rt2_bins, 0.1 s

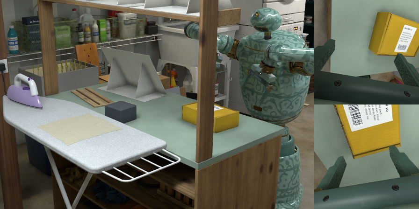R 517 -41 1010, 13 0 -99, 99 0 13, 81. L 535 270 1031, 17 -38 -91, 1 -92 38, 110. Base. Camera 2064 1554 1614, -58 -75 -31, -79 61 0

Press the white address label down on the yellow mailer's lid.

0 123 111 133 128 124 128 40 128 128 128 128 128 128 0 128 128 128
